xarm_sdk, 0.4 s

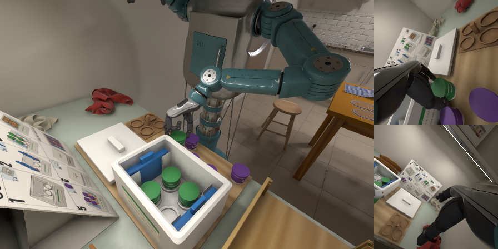R 405 -38 495, 0 0 -100, 100 0 0, 96, tips 15 -12 123, 21 106 124, 4 106 125. L 459 207 117, 13 20 -97, -85 53 0, 34, tips 16 -13 124, 15 -79 126, 6 -44 69. Camera 764 555 501, -57 -58 -59, -75 66 8
right.set_servo_cartesian([405.0, -37.9, 494.8, -180.0, 0.0, 89.9])
right.set_gripper_position(850)
right.move_thumb(15.0, -12.0, 123.1)
right.move_index(21.2, 105.6, 124.2)
right.move_middle(4.0, 106.3, 125.3)
left.set_servo_cartesian([459.3, 207.4, 117.2, -179.8, 14.0, -121.8])
left.set_gripper_position(300)
left.move_thumb(15.6, -12.6, 124.2)
left.move_index(15.2, -79.1, 125.6)
left.move_middle(6.4, -43.8, 68.8)

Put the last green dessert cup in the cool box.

right.set_servo_cartesian([404.9, -37.9, 494.8, -180.0, 0.0, 90.0])
left.set_servo_cartesian([476.1, 224.3, 216.5, -180.2, 14.3, -125.9])
left.set_gripper_position(171)
left.move_thumb(16.4, -26.7, 122.5)
left.move_index(16.3, -65.2, 123.6)
left.move_middle(6.4, -43.8, 64.4)
